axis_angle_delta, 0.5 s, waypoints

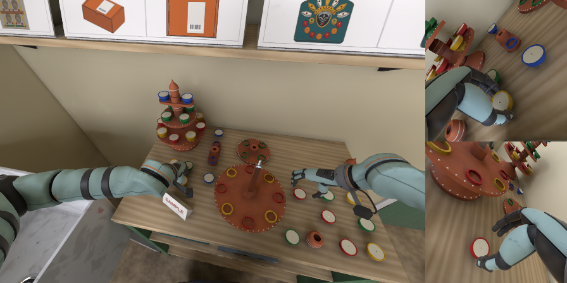R 437 -259 817, 0 0 -100, 64 77 0, 49, tips 12 8 104, 18 70 105, 3 70 105. L 467 130 783, 0 0 -100, -100 9 0, 34, tips 13 -16 105, 18 -62 105, 4 -63 105. Base. Camera 191 4 1290, 67 5 -74, 6 -100 -1

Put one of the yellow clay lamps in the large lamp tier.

right position: 0.0 0.0 0.0; gripper: 4.9; thumb: 0.0 0.0 0.0; index: 0.0 0.0 0.0; middle: 0.0 0.0 0.0
left position: 0.0 -0.9 3.0; rotation: 0.04 0.06 -1.00 1.0; gripper: 1.7; thumb: 0.1 -1.2 -0.2; index: 0.0 0.7 -0.1; middle: 0.0 0.4 -0.1
base: 0.0 0.0 0.0
